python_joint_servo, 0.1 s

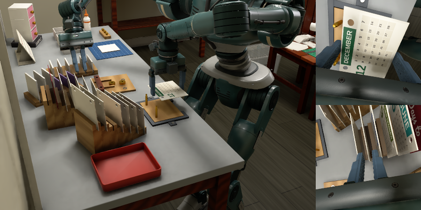R joints 116 71 -123 104 -61 52 -42, 479 -277 951, 26 51 -82, 89 -45 0, 16. L joints 103 1 -109 113 -85 68 -5, 282 -55 874, 0 0 -100, -91 41 0, 99. Torso joints 356. Base. Camera 1125 682 1464, -63 -59 -51, -68 73 0
right.servo_j([2.022, 1.236, -2.144, 1.822, -1.069, 0.909, -0.731])
right.gripper.move(0.016)
left.servo_j([1.801, 0.012, -1.907, 1.973, -1.479, 1.182, -0.088])
left.gripper.move(0.099)
torso.move(0.356)
base.move(0.000, 0.000, 0.000)

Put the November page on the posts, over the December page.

right.servo_j([2.014, 1.226, -2.145, 1.823, -1.071, 0.896, -0.725])
left.servo_j([1.797, 0.019, -1.909, 1.965, -1.480, 1.179, -0.103])
left.gripper.move(0.093)
